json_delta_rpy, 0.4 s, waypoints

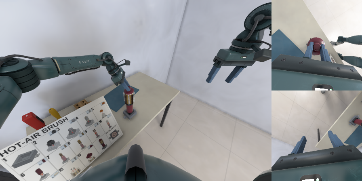R 442 -360 414, 1 0 -100, 0 100 0, 75. L 563 47 275, -1 -51 -86, -100 1 1, 24. Base. Head 0 40. Camera 114 0 630, 76 0 -64, 0 -100 0

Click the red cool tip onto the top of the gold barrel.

{"right": {"position": {"x": 0.0, "y": -0.1, "z": -0.1}}, "left": {"position": {"x": 0.1, "y": 1.9, "z": -1.5}, "rotation": {"roll": 3.0, "pitch": 0.0, "yaw": 0.0}, "grip": 0.00}, "base": {"forward": 0.2, "left": -0.1, "turn_left": 0.0}}
